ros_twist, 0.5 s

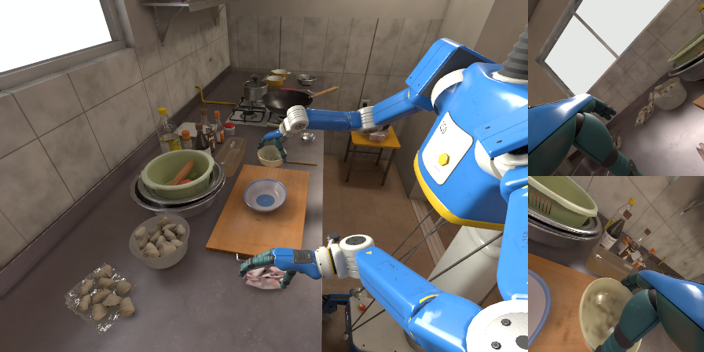R 604 -307 131, 0 -1 -100, 87 -50 0, 96, tips 15 -18 119, 21 115 119, 4 109 124. L 526 290 173, 58 11 -81, -79 -16 -59, 96, tips 15 13 123, 22 -106 124, 4 -106 125. Base. Camera 460 636 734, 15 -79 -60, -98 -19 0

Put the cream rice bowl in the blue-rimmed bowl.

right_twist: {linear: {x: -0.005, y: 0.225, z: 0.009}, angular: {x: 0.00, y: 0.00, z: 0.00}}
right_gripper: {position: 0.096}
right_thumb: {thumb_x: 0.001, thumb_y: -0.003, thumb_z: 0.000}
right_index: {index_x: 0.000, index_y: 0.000, index_z: 0.000}
right_middle: {middle_x: 0.002, middle_y: 0.000, middle_z: 0.000}
left_twist: {linear: {x: 0.000, y: 0.001, z: 0.000}, angular: {x: 0.00, y: 0.00, z: 0.00}}
left_gripper: {position: 0.096}
left_thumb: {thumb_x: 0.000, thumb_y: 0.000, thumb_z: 0.000}
left_index: {index_x: 0.000, index_y: 0.000, index_z: 0.000}
left_middle: {middle_x: 0.000, middle_y: 0.000, middle_z: 0.000}
cmd_vel: {linear: {x: 0.000, y: 0.000}, angular: {z: 0.000}}
